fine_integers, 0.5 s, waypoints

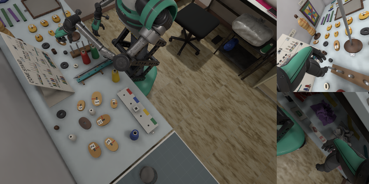R 114 -367 624, -34 -8 -94, 91 25 -35, 60, tips 15 9 124, 21 84 125, 4 85 125, -12 85 122, -28 86 109. L 447 -164 900, 1 0 -100, -62 78 -1, 22, tips 15 -28 125, 24 -66 126, 6 -65 125, -10 -40 66, -21 -39 60. Base. Camera 566 634 1698, -30 -28 -91, -79 61 7
11426,-36748,62429,-17594,-22948,4015,6018,1509,927,12447,2096,8435,12549,409,8455,12538,-1240,8500,12168,-2793,8645,10906,44750,-16427,90042,-10345,29530,-100,2229,1522,-2806,12455,2383,-6584,12551,597,-6486,12538,-1025,-4022,6612,-2131,-3874,5953,0,0,0

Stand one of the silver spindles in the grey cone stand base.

11426,-36743,62430,-17596,-22949,4016,6010,1519,976,12452,2095,8494,12548,403,8462,12533,-1244,8449,12167,-2794,8649,10904,44423,-15744,85224,-10245,29650,-106,2231,1531,-2788,12458,2378,-6544,12468,595,-6502,12545,-1035,-4031,6598,-2101,-3873,5951,8,-9,-1
